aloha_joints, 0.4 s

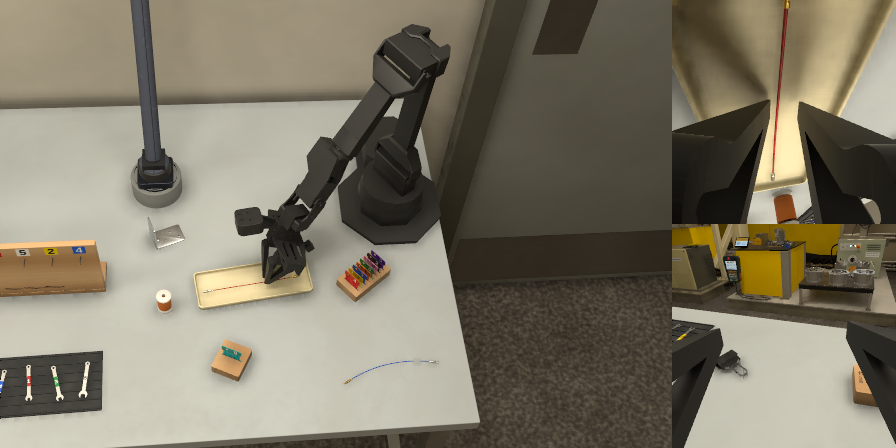R joints -85 -1 154 74 91 24, 267 -588 139, 93 35 -10, 35 -94 1, 66. L joints 56 -6 146 -1 11 -26, 236 207 24, 27 -40 -88, 96 15 23, 15. Camera 1200 125 1571, -57 12 -81, 10 99 7
[0.983, -0.109, 2.555, -0.026, 0.196, -0.459, 0.22, -1.482, -0.009, 2.692, 1.287, 1.596, 0.427, 1.00]

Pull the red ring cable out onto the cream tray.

[0.983, -0.171, 2.555, -0.018, 0.258, -0.457, 0.66, -1.482, -0.009, 2.692, 1.287, 1.596, 0.427, 1.00]
